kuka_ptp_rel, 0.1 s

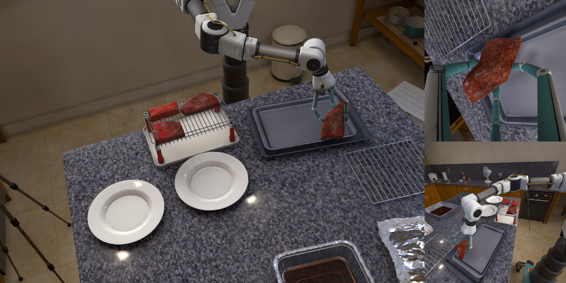R joints 88 -5 -97 64 -99 60 34, 584 284 77, 27 30 -92, -73 -55 -40, 61, tips 0 -46 200, 27 21 200, -24 17 199. Torso joints 450. Base. Camera 1710 -300 1258, -68 6 -73, 16 98 -7

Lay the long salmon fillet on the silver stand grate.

PTP_REL {A1 0.02, A2 -0.86, A3 -0.09, A4 -1.20, A5 -0.40, A6 0.22, A7 2.96}
GRIP(45.1)
